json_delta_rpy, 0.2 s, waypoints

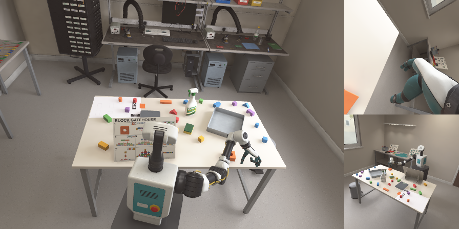R 492 -566 76, -36 -3 -93, 8 -100 0, 86, tips 15 -4 124, 24 97 125, 6 97 125, -10 40 66, -22 40 60. Base. Camera -584 -120 1256, 77 9 -63, 19 -98 10

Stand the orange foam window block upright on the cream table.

{"arm": {"position": {"x": 15.5, "y": 21.1, "z": 0.1}, "rotation": {"roll": 1.3, "pitch": -10.4, "yaw": -0.1}, "thumb": {"thumb_x": 0.1, "thumb_y": -0.2, "thumb_z": 0.0}, "middle": {"middle_x": 0.0, "middle_y": -0.4, "middle_z": 0.0}, "little": {"little_x": 0.2, "little_y": 0.0, "little_z": 0.1}}, "base": {"forward": 0.1, "left": 0.1, "turn_left": 0.0}}
